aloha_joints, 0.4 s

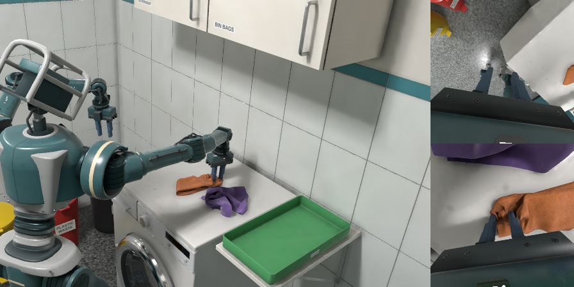R joints 89 35 -112 36 -70 79 -54, 596 -407 868, -4 4 -100, -79 61 6, 27. L joints 109 24 -105 86 -70 81 -120, 497 79 1019, 0 -7 -100, 2 -100 8, 40. Torso joints 379. Base. Camera -936 -855 1854, 85 26 -46, 32 -94 6
[1.909, 0.426, -1.827, 1.503, -1.219, 1.421, -2.100, 0.36, 1.549, 0.614, -1.953, 0.633, -1.213, 1.371, -0.941, 0.24, 0.379, 0.000, 0.000, 0.000]

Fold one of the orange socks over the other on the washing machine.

[1.908, 0.422, -1.826, 1.497, -1.218, 1.423, -2.102, 0.36, 1.561, 0.656, -1.963, 0.731, -1.231, 1.341, -0.886, 0.06, 0.379, 0.000, 0.000, 0.000]
